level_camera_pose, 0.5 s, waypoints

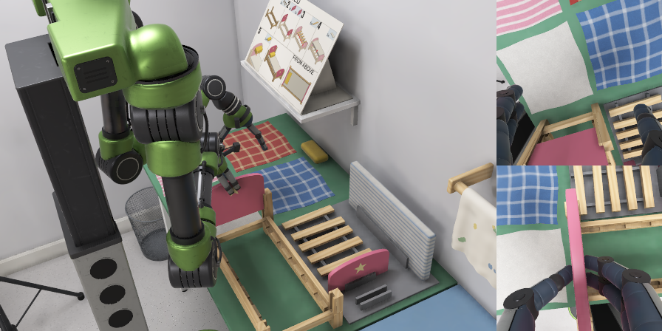R -135 1063 1287, 34 94 11, 40 -4 -92, 6, tips 0 -12 145, 12 11 146, -12 11 146. L -108 1058 1469, 0 100 0, 100 0 -1, 126, tips 0 75 145, 12 -74 147, -12 -74 147. Base. Camera 1292, -5 61 79, 100 8 0
R466766572534594511540496408006t500500500i500500500m500500500 L473764617500600500600500499126t500500500i500500500m500500500 B500500500

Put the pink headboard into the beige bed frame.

R466769572534594511540497408000t500519491i500480490m500481491
